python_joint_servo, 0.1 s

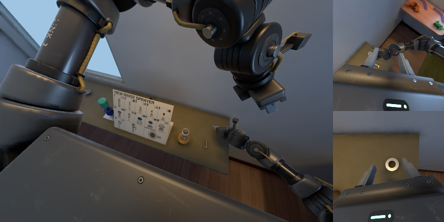R joints 33 39 -65 98 -15 -46 -110, 576 -200 918, 66 22 -72, 30 -95 -1, 72. L joints 120 1 -88 115 -53 -9 -33, 414 -168 1361, 31 -64 -71, -90 -43 0, 54. Torso joints 918. Camera 119 23 1604, 55 20 -81, 34 -94 0
right.servo_j([0.573, 0.680, -1.129, 1.716, -0.259, -0.800, -1.913])
right.gripper.move(0.072)
left.servo_j([2.098, 0.017, -1.529, 2.004, -0.930, -0.164, -0.570])
left.gripper.move(0.054)
torso.move(0.918)

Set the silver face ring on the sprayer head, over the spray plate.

right.servo_j([0.567, 0.655, -1.144, 1.652, -0.202, -0.783, -1.946])
left.servo_j([2.098, 0.017, -1.529, 2.006, -0.930, -0.165, -0.569])
